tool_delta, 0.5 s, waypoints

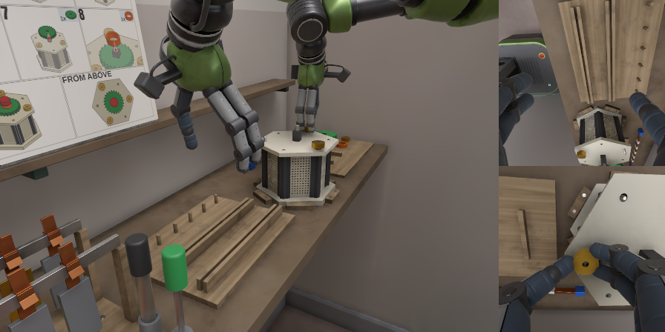R 134 210 798, -2 100 -3, -39 -4 -92, 14, tips 0 -15 144, 12 16 146, -12 17 146. L -48 148 449, 15 98 15, -72 0 69, 99, tips 0 59 146, 12 -58 147, -12 -57 147. Base. Camera 351, -1 36 93, 100 3 0

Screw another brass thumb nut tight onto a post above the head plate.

R501502500501496648486t500528484i500477490m500477490 L500500500500500500501t500500500i500500500m500500500 B500500500
